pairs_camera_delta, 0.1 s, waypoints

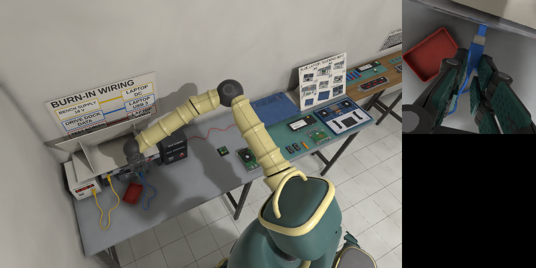R -312 195 1348, -6 57 82, 90 -33 30, 15. Base. Camera 1325, 3 -62 -79

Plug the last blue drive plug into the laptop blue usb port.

position x=-7 y=-2 z=+1 rotation rx=+0.0 ry=+0.1 rz=-0.2 grip=-15 | base forward=+0 left=+0 turn_left=+0.0
